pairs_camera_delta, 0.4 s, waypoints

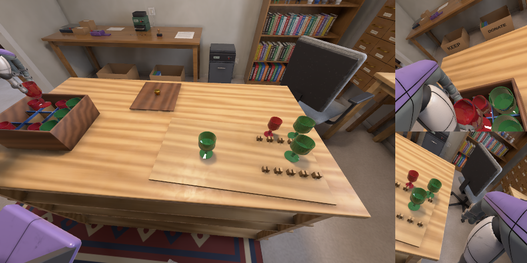R 404 84 152, 0 67 74, 34 -70 63, 96, tips 15 -12 123, 21 106 124, 4 106 125, -13 107 122. L -554 -152 466, 1 67 74, 35 69 -63, 23, tips 14 -20 124, 15 -72 125, 7 -45 63, -10 -43 56. Base. Head 20 48. Camera 460, 0 -67 -74

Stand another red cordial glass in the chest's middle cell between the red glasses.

R: position x=+0 y=+0 z=+0 | L: position x=-26 y=+6 z=+14 rotation rx=-0.1 ry=-1.8 rz=-1.1 grip=-15 thumb thumb_x=+1 thumb_y=-13 thumb_z=-2 index index_x=+2 index_y=+13 index_z=-3 middle middle_x=+0 middle_y=+0 middle_z=+0 ring ring_x=+0 ring_y=+0 ring_z=+0 | base forward=+0 left=+0 turn_left=+0.0
